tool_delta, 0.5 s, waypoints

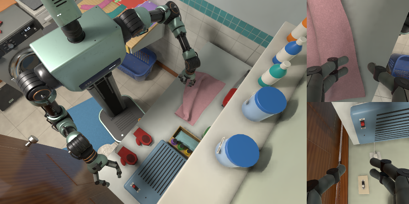R -190 891 -33, 51 64 -57, 75 -1 66, 45, tips 0 -32 145, 12 31 146, -12 30 146. L 229 1100 584, 1 100 0, -88 1 48, 36, tips 0 27 145, 12 -26 146, -12 -26 146. Base. Camera 2033, 0 93 37, 100 0 0

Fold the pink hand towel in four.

R498514498501500499501t500500500i500500500m500501500 L490496505500501500501t500500500i500500500m500500500 B495586529
